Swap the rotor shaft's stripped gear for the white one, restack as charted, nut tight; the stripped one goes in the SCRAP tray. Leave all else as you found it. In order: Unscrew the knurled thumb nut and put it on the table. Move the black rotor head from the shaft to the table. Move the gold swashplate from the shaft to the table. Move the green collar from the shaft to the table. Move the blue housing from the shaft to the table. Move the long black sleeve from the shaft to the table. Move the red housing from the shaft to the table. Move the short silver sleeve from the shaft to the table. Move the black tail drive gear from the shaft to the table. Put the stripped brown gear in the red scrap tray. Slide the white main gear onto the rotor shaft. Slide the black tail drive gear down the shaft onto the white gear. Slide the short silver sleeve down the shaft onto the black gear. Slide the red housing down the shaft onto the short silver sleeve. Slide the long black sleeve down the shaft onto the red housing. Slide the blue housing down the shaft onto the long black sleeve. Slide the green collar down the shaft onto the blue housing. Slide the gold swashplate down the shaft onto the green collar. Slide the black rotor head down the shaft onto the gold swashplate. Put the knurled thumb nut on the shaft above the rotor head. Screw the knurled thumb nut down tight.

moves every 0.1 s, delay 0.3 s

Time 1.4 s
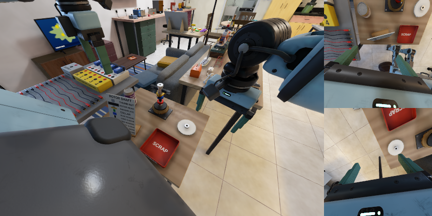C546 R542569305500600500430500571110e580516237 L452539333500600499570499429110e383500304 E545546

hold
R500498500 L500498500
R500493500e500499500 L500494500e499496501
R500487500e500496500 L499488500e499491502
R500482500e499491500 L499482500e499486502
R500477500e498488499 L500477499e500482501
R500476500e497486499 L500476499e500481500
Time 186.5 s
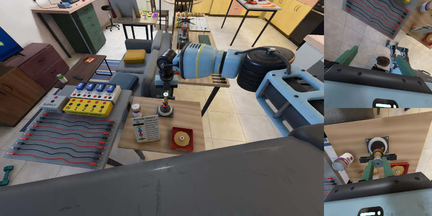C555 R505618355500600500600500491026e569546315 L386538267500600500599500516110e368500194 E491555

R500499501500556499500
R500499501500557499500
R500498501500557499500
R501498501499552499500
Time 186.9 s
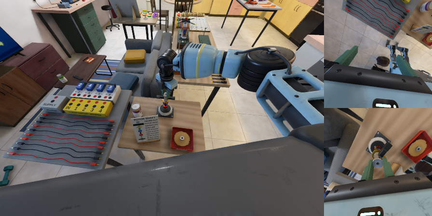C555 R505618355499600500568500427026e569545315 L386538267501600499599500516110e368500194 E491555

R501497500499532499500
R501497500499512499500
hold
hold
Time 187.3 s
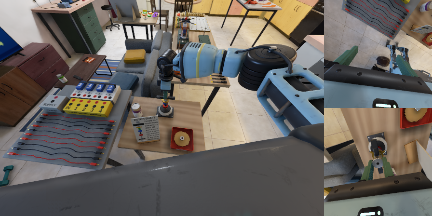C555 R505618355499600500491500400026e569544315 L386538267500600499599500516110e368500194 E491555

R501497500499500499516
hold
R500498500
hold
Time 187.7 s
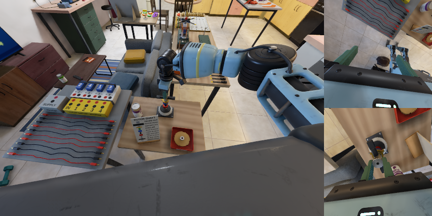C555 R505618355499600500472500404026e569544315 L386538267501600499599500516110e368500194 E491555

R500502500500496500500
R500502499500476500500
R500503499500455500500
R500502500500446500500
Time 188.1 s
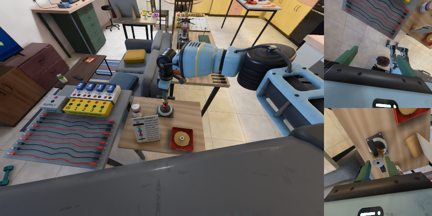C555 R505617355500600500472500404042e569544315 L386538267500600499599500516110e368500194 E491555

R500501500500444500500
R500500500500444501500
R501500500500444501500e500498501
R501500500500444500500
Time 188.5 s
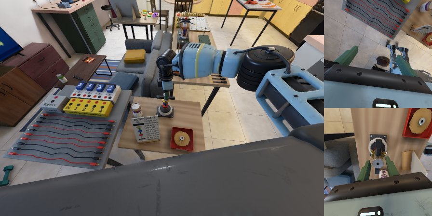C555 R505618355500600500527500404042e569545315 L386538267501600499599500516110e368500194 E491555

R499500500500443500500
R499501500500443500500
R500500500500444500500
R501500500500444500500
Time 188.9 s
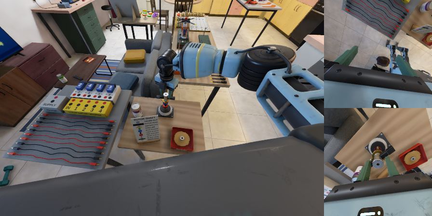C555 R505618355500600500585500447042e569545315 L386538267501600499599500516110e368500194 E491555

R500500500499444501500
R500500500499443501500
R500500500500443500500
R500500500500444500500
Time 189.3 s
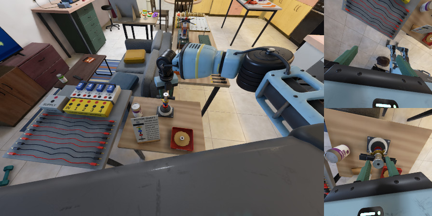C555 R505618355500600500596500528042e569546315 L386538267501600499599500516110e368500194 E491555

R500500500500444501500e501498500
R500500500500444501500
R500500500500444500500
R500500500500443500500
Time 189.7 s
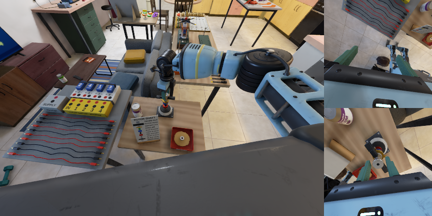C555 R505618355500600500533500594042e569547315 L386538267501600499599500516110e368500194 E491555

R500500500500443500500
R500500500500444500500
R500500500499444500500
R500500500499444500500
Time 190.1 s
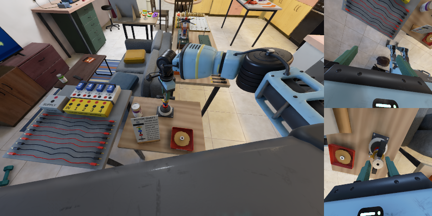C555 R505618355500600500451500587042e569546315 L386538267501600499599500516110e368500194 E491555

R500500500500444501500
R500500500500444501500e501498500
R500500500500447500472
R500500500500466500500
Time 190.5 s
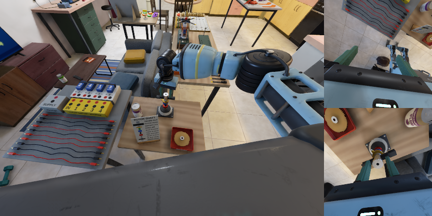C555 R505618355500600500402500521042e569547314 L386538267501600499599500516110e368500194 E491555

hold
hold
hold
hold
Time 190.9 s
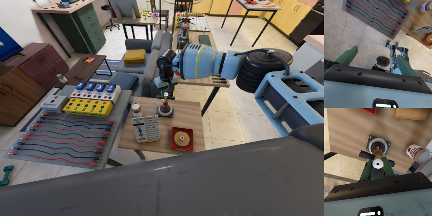C555 R505618355500600500412500453027e569547315 L386538267501600499599500516110e368500194 E491555

R500500500500523500500
R500500500500547500500
R500500500500556500500
R499500500500556500500
R499500500500556499500e498497500
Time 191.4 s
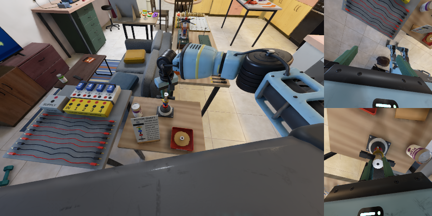C555 R505618355500600500407500464026e569547314 L386538267501600499599500516110e368500194 E491555

R499500500500557499500
R500500500500557499500
R500500500500556499500
R499500500500556499500
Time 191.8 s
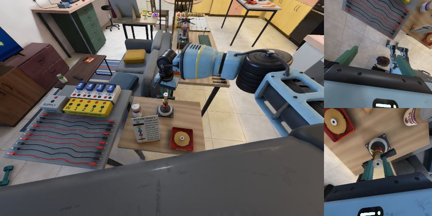C555 R505618355500600500411500545026e569547315 L386538267501600499599500516110e368500194 E491555

R499500500500557499500
R499500500500557500500
R499500500500556500500e500497500
R499500500500556499500
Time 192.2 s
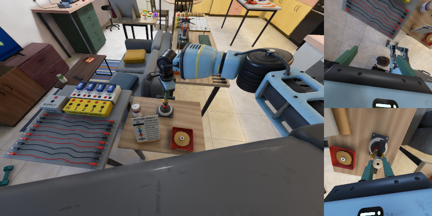C555 R505618355500600500475500597026e569547315 L386538267501600499599500516110e368500194 E491555

R499500500500557499500
R499500500500556499500
R499500500500556499500
R499500500500557499500
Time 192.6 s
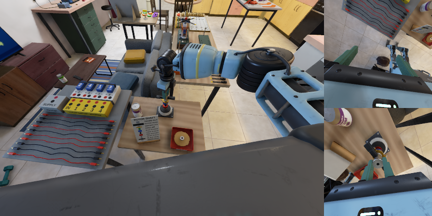C555 R505618355500600500556500583026e569546315 L386538267500600499599500516110e368500194 E491555

R499500500500557499500e498496500
R499500500500556499500
R500500500500556499500
R500500500500556499500
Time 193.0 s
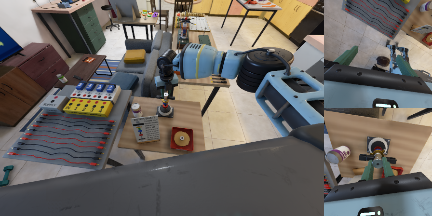C555 R505618355500600500599500513026e569546315 L386538267500600499599500516110e368500194 E491555

R500500500500557499500
R500500500500557499500
R500500500499556499500
R500500500499556499500e496497501
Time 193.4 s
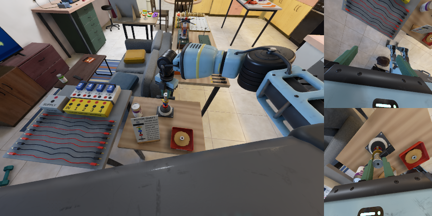C555 R505618355499600500576501435026e570545315 L386538267500600499599500516110e368500194 E491555

R500500500499553499500
R500500500499533499500
R500500500499512499500
hold
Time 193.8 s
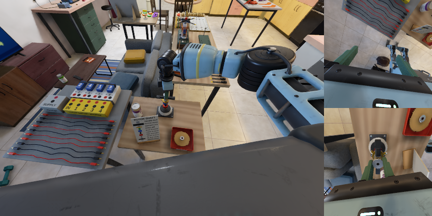C555 R505618355499600501512501401026e569545315 L386538267501600499599500516110e368500194 E491555

hold
R500500500500500500516
hold
hold
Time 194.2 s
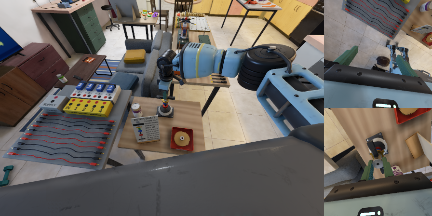C555 R505618355500600500472500404026e569544315 L386538267501600499599500516110e368500194 E491555

hold
R500500500499496500500
R500500500499476500500
R500501500500455500500
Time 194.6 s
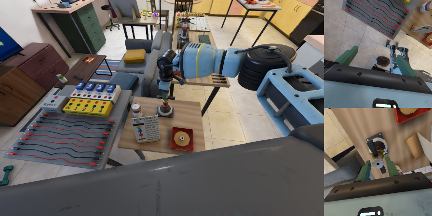C555 R505618355500600500472500404042e569544315 L386538267501600499599500516110e368500194 E491555

R500501500500446500500
R500500500500444500500
R500499500500443501500
R500500500500443501500
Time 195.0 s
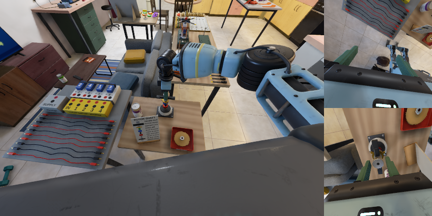C555 R505618355500600500506500400042e569545315 L386538267501600499599500516110e368500194 E491555

R500500500500444500500
R500500500500444500500e499498500
R500500500500443501500
R500500501500444501500
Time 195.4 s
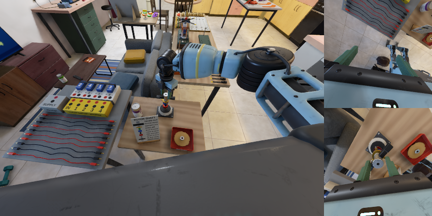C555 R505618355500600500579500438042e569546315 L386538267501600499599500516110e368500194 E491555

R500501500500444500500
R500500500500443500500
R500500500500443500500
R500500500500444500500
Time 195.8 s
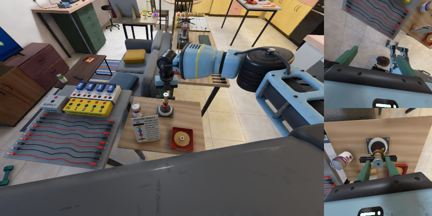C555 R505618355500600500598500518042e569546315 L386538267501600499599500516110e368500194 E491555

R500500500499444501500
R500500500499444501500
R500500500500443500500e500497500
R500500500500443500500
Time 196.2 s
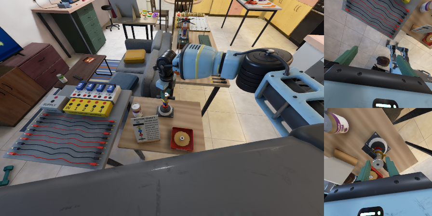C555 R505618355500600500552500586042e569547315 L386538267501600499599500516110e368500194 E491555

R500499500500444500500
R500500500500444501500
R500500500500444501500
R500500500500443500500
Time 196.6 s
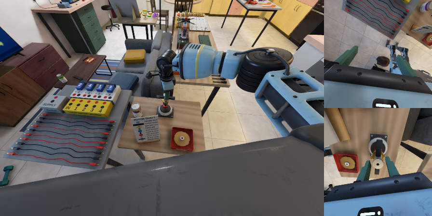C555 R505618355500600500481500598042e569546315 L386538267501600499599500516110e368500194 E491555

R500500500500443500500
R500501500499444500500
R500500500499444500500
R499500500500447500472e499497500
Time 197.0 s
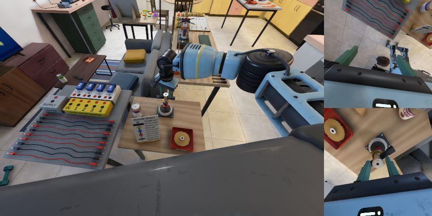C555 R505618355500600500414500551042e570547314 L386538267501600499599500516110e368500194 E491555

R500500500500467500500
R500500500500488500500
hold
hold
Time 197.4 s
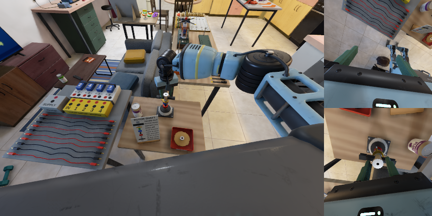C555 R505618355500600500408500461038e569547314 L386538267501600499599500516110e368500194 E491555

hold
R500500500500524500500
R500500500500547500500
R500500500500556500500
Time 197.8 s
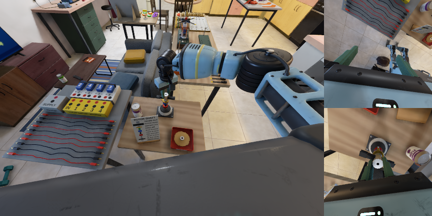C555 R505618355500600500413500451026e569547314 L386538267501600499599500516110e368500194 E491555

R500500500500556500500
R499500500500557500500
R499500500500557499500
R499500500500556499500e498496500
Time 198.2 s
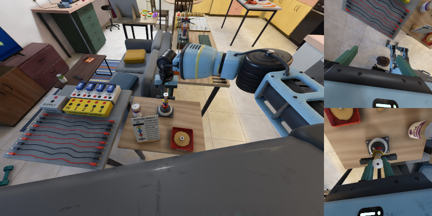C555 R505618355500600500401500515026e569547314 L386538267501600499599500516110e368500194 E491555

R499500500500556499500
R499500500500556499500
R499500500500557499500
R499500500500557499500
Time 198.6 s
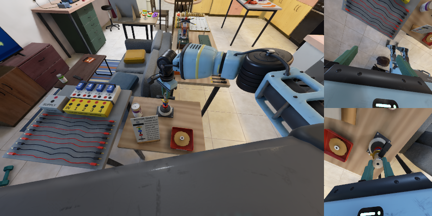C555 R505618355500600500446500584026e569547315 L386538267500600500599500516110e368500194 E491555

R499500500500556499500
R499500500500556499500
R499500501500556499500
R499500501500557499500e498496500
